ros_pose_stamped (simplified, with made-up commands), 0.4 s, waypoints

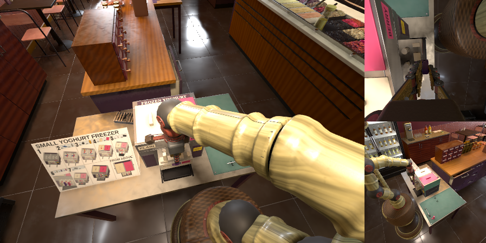R 300 148 284, -1 0 -100, -100 0 1, 16. Base. Camera 43 177 888, 57 -12 -81, -21 -98 0
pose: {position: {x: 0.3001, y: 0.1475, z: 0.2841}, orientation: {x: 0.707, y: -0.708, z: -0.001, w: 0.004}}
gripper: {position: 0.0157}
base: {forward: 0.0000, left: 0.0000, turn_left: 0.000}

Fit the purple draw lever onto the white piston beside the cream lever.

pose: {position: {x: 0.3082, y: 0.1478, z: 0.2832}, orientation: {x: 0.707, y: -0.708, z: -0.001, w: 0.004}}
gripper: {position: 0.0000}
base: {forward: 0.0000, left: -0.0002, turn_left: 0.000}
